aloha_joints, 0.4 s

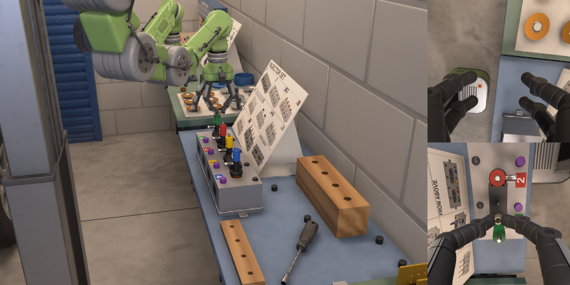R joints -55 23 35 46 132 131 7, 386 242 196, 0 0 -100, -100 0 0, 5, tips 18 -11 146, 18 10 145, -18 73 147, -18 -71 147. L joints 60 -18 67 62 124 144 -112, 280 543 198, 0 0 -100, 100 9 0, 55, tips 18 36 147, 18 -36 146, -18 -36 147, -18 37 146. Torso joints 833. Base. Camera 131 -1096 682, 16 90 -41, 98 -18 -2
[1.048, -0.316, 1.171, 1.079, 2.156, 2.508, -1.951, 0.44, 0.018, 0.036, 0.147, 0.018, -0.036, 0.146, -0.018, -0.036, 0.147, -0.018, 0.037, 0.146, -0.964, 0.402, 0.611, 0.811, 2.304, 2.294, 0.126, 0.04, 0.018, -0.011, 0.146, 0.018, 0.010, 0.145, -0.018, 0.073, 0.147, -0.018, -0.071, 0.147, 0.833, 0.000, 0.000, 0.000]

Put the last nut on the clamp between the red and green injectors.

[1.048, -0.316, 1.171, 1.079, 2.156, 2.508, -1.951, 0.44, 0.018, 0.036, 0.146, 0.018, -0.036, 0.146, -0.018, -0.036, 0.147, -0.018, 0.036, 0.147, -0.963, 0.417, 0.529, 0.817, 2.369, 2.192, 0.190, 0.00, 0.018, 0.001, 0.141, 0.018, -0.006, 0.138, -0.018, 0.074, 0.147, -0.018, -0.071, 0.147, 0.833, 0.000, 0.000, 0.000]
